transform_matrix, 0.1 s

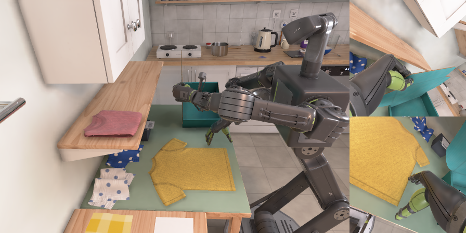R 309 -146 870, -15 0 -99, 99 -2 -15, 96, tips 15 -12 123, 21 106 124, 4 106 125, -13 107 122, -28 104 102. L 510 -195 1174, 0 -99 -14, -100 0 -3, 0, tips 16 -36 125, 21 -50 125, 4 -51 125, -13 -49 121, -28 -49 109. Base. Camera 489 863 1625, 5 -86 -51, -100 -4 -3
right matrix: 0.023 0.988 -0.151 0.309 1.000 -0.023 0.001 -0.146 -0.003 -0.151 -0.988 0.870; gripper: 0.096; thumb: 0.015 -0.012 0.123; index: 0.021 0.106 0.124; middle: 0.004 0.106 0.125; ring: -0.013 0.107 0.122; little: -0.028 0.104 0.102
left matrix: -0.027 -1.000 0.004 0.510 -0.142 0.000 -0.990 -0.195 0.989 -0.028 -0.142 1.174; gripper: 0.000; thumb: 0.016 -0.036 0.125; index: 0.021 -0.050 0.125; middle: 0.004 -0.051 0.125; ring: -0.013 -0.049 0.121; little: -0.028 -0.049 0.109
base: 0.000 0.000 0.000

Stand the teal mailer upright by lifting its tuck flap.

right matrix: 0.023 0.988 -0.151 0.309 1.000 -0.023 0.000 -0.146 -0.004 -0.151 -0.988 0.870; ring: -0.012 0.107 0.122
left matrix: -0.028 -1.000 0.004 0.511 -0.116 -0.001 -0.993 -0.211 0.993 -0.028 -0.116 1.179; thumb: 0.016 -0.048 0.121; index: 0.020 -0.048 0.125; middle: 0.004 -0.050 0.124; ring: -0.012 -0.048 0.121
